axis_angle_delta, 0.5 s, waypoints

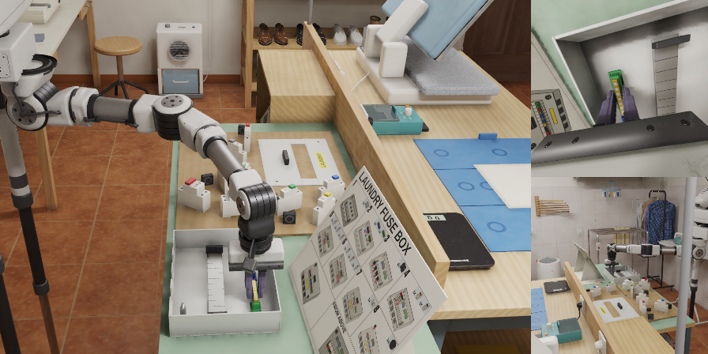R 751 -435 29, 1 -1 -100, -100 0 -1, 13. Base. Camera 641 -1419 881, 11 86 -50, 99 -10 4

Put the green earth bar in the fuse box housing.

position: 0.0 0.1 0.3; gripper: 2.6
